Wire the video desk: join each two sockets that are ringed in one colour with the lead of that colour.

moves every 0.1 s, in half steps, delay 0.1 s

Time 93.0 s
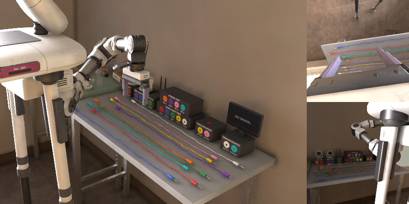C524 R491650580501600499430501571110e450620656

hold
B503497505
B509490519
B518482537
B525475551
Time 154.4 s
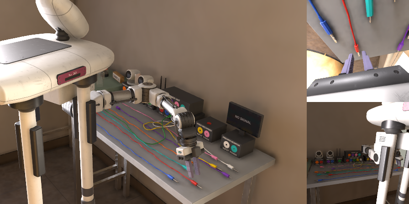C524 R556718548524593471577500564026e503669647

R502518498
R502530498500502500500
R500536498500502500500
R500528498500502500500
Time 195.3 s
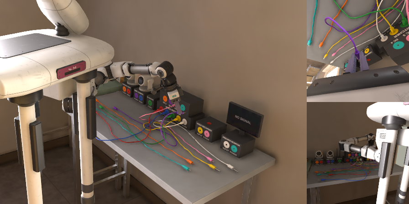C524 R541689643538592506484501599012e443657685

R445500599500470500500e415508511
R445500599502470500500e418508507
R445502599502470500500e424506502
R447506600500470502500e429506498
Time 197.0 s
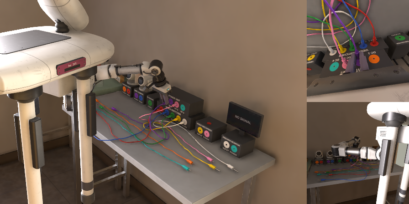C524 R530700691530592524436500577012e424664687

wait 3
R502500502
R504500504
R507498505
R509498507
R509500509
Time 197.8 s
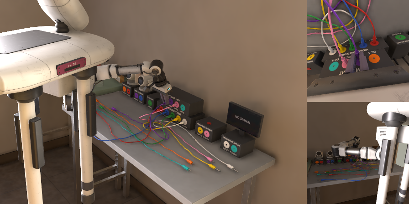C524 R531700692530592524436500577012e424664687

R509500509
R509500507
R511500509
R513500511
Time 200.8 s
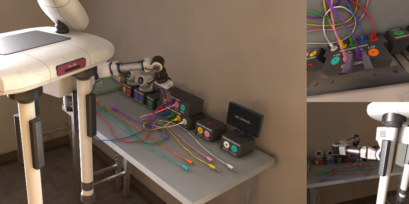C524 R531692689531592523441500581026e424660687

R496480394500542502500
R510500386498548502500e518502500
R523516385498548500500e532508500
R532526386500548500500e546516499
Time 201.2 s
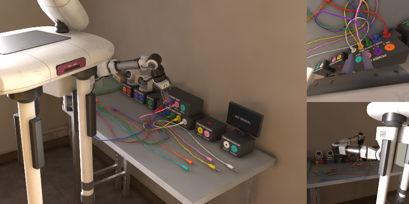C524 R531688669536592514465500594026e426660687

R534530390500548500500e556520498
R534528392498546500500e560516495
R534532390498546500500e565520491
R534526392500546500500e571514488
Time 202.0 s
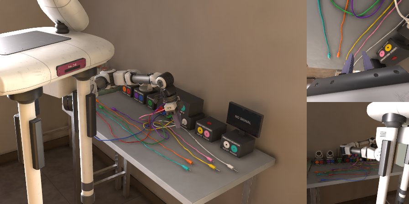C524 R545701621536593488534500594026e454666683

R530534394500546498500e577518465
R526540407500542500500e568522464
R523542421500538500500e559522465
R517544438500532500500e543524471
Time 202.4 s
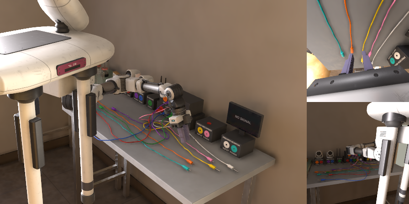C524 R552708598529593476563500578026e471670675

R513540454498526498500e530522479
R509530471498518498500e517516486
R504520481500512500500
R501508492
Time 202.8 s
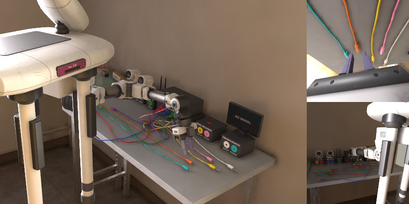C524 R555717588524592470578500563026e478675670

R500504498
hold
hold
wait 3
R502506502500498500500
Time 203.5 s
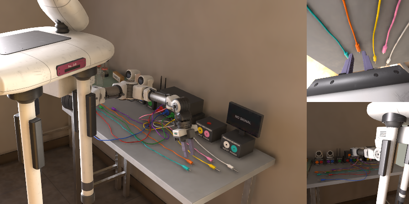C524 R555718586523592470579500561026e479675670

R502516502
R502528502500498500500
R502534502500498500500
R502528502
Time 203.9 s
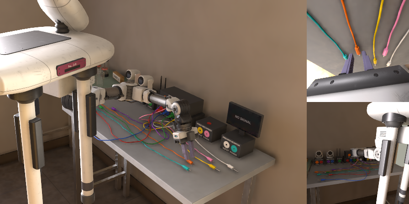C524 R555723587524592470578500563026e478677669

R502518502
hold
R500502500
R500500500500498500474
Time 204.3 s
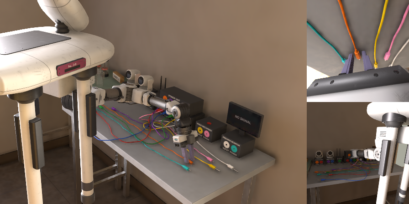C524 R556726587524593471578500563026e478680669

hold
hold
hold
hold
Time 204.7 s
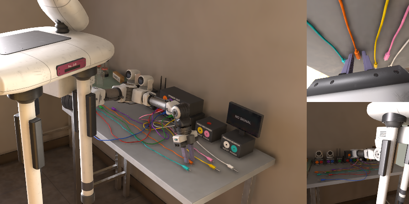C524 R556726587524593471577500563023e478680669

hold
hold
hold
R500482500500496500500
R502462504500490500500
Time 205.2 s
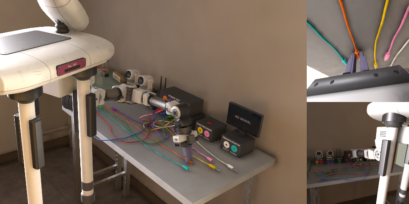C524 R556726587524593471577500564012e478680669

R507438511500482500500e503464506
R513424523500474500500e503452508
R523414540500470500500e499450508
R530414555500468500500e495452509
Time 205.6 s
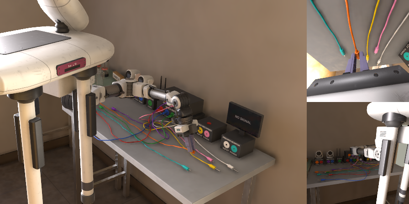C524 R558712591529592475566500575012e478673670

R532416567500468500500e491452511
R526424574500466500500
R509436585500464500500
R490450594500462500500
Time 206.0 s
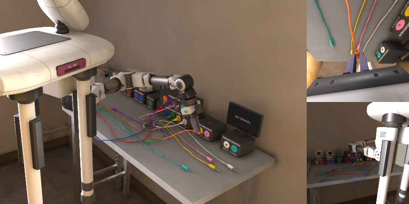C524 R564694606534592482546500589012e477663672

R467472598500464500500e434482536
R450488596502466500500e420488539
R440496595502468500500e413500536
R438500593500468500500e411504532
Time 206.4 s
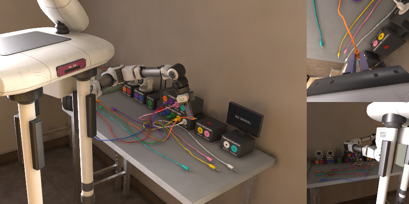C524 R556688627538592492520500598012e463659680

R438502593500468500500e412508526
R438500593500470500500e412504520
R436504592500470502500e413508516
R438500593500468502500e417504509
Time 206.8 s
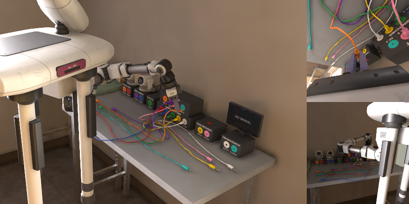C524 R542689647539592501497500600012e443661685

R438500593500468500500e418508507
R438500593500468500500e420508501
R438498593500468500500e427510498
R438502593500468500500e429510496
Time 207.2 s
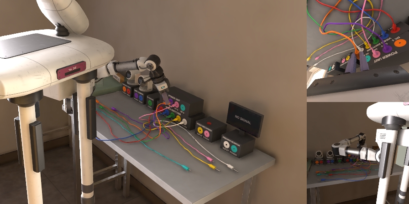C524 R528689668538592510473500596012e425662687

R438502595500468500500e431498492
R444512593502466502500
R469530584502466502500
R496546573500468500500
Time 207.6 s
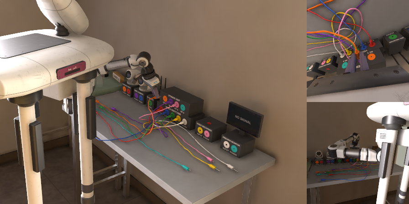C524 R516690688534592519450500587012e410664685

R518546554500474500500
R530536537502484500500e528506503
R529522525502492500500e527500503
R522510516e518500502
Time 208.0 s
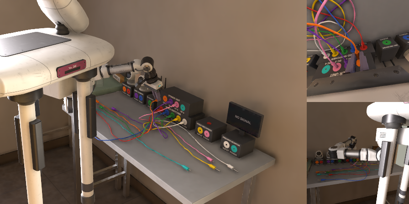C524 R520699699530592525436500577012e414667686

R511504509e510502501
R507500505
hold
hold
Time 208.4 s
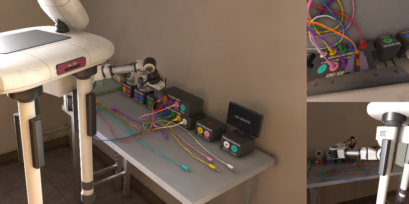C524 R522700701530592525436500577012e416667686

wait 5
R502500502
R504498504
R507498505
R509500507
R509500507
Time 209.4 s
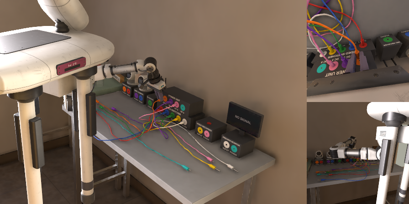C524 R523700702530592525436500577012e417667686

R509500507
R509500507
R511500509
R513500511
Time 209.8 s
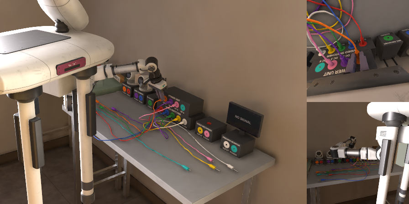C524 R524700703529592524436500577012e419667686

R513500511
R515500512
R518500516
R520500518
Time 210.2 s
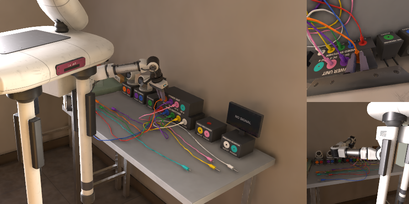C524 R525700703528593523436500577012e420666686

R518500514504498496500
R513500513
R509500509
R505500506
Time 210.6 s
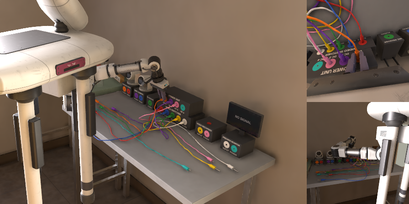C524 R526700704527593523436500577012e422666686

R502500502
R500500502
hold
hold
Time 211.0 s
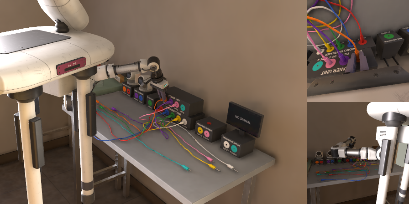C524 R526700704529593524436500577012e421667686

R502500502502500498514
hold
hold
hold
R500500500
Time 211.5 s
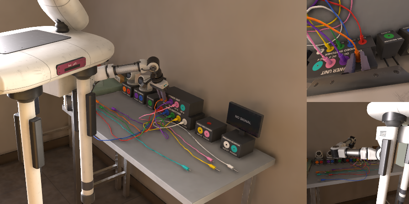C524 R526700704530592525436500577023e420667686

hold
hold
hold
R494484497e494484501
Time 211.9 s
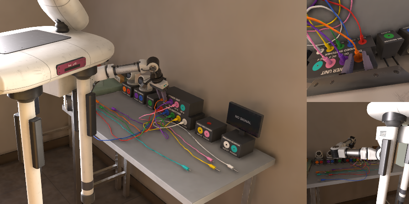C524 R526700704530592525436500577026e420667686

R481464492500498500500
R459450490500488500500
R435450491498478500500
R411462500498466500500
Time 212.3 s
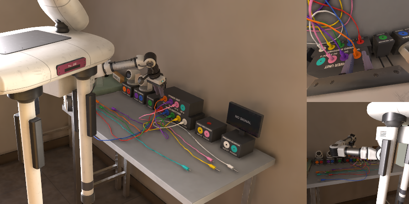C524 R518691702528592527430501571026e414662686

R392480510500458500500e422488485
R386500523500454502500e417496479
R387514531498452502500e421506475
R389524536498452500500e427526474
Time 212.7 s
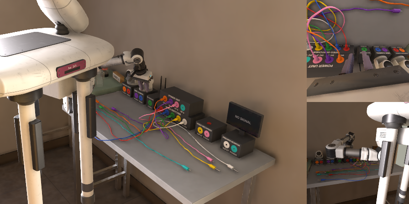C524 R497689706519592534412500548026e401661683

R390526538500454500500
R390528538500454500500e430510464
R392532538498454502500e434506463
R392532538500454502500e437496461
